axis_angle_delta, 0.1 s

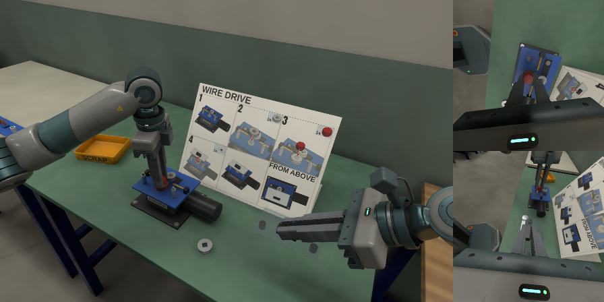R 482 -393 1027, 25 76 -60, 95 -32 -1, 13. L 636 -69 953, 0 0 -100, 100 7 0, 24. Base. Camera 142 -337 1445, 79 15 -60, 19 -98 2

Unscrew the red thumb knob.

right position: 0.0 0.0 0.0; rotation: -0.73 -0.61 -0.31 0.1; gripper: 0.0
left position: 0.0 -0.1 0.0; rotation: 0.00 0.00 -1.00 17.0; gripper: 3.4
base: 0.0 0.0 0.0
